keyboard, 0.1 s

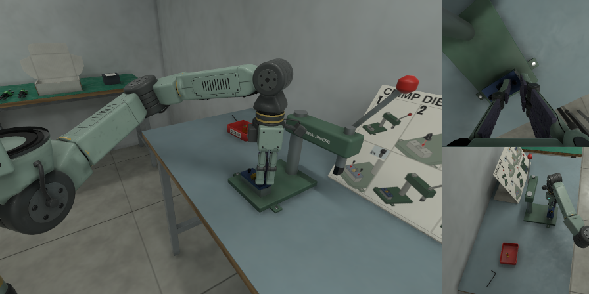R 109 341 489, 0 100 0, -4 0 -100, 18. Base. Camera 416, 0 47 88, 100 1 0

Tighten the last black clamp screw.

> r4
